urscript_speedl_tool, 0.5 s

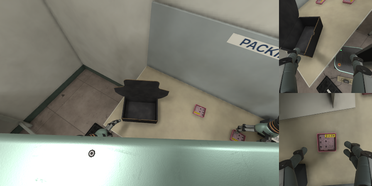R 646 741 104, -8 99 -11, -83 0 56, 97, tips 0 -58 145, 12 57 147, -12 57 147. L -118 692 105, 59 76 28, 14 25 -96, 126, tips 0 75 145, 12 -74 147, -12 -74 146. Base. Head 2 62. Camera 1629, 0 88 47, 100 0 0

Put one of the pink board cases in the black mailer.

speedl(in_tool([-0.013, 0.007, 0.119, 0.00, 0.00, 0.01]), a=5) # right
rq_move(58) # right
set_thumb([0.000, 0.000, 0.000]) # right
set_index([0.000, 0.000, 0.000]) # right
set_middle([0.000, 0.000, 0.000]) # right
speedl(in_tool([0.000, 0.000, 0.000, 0.00, 0.00, 0.00]), a=5) # left
rq_move(0) # left
set_thumb([0.000, 0.000, 0.000]) # left
set_index([0.000, 0.000, 0.000]) # left
set_middle([0.000, 0.000, 0.000]) # left
set_base([0.000, 0.000, 0.000])
set_head([0.00, 0.00])
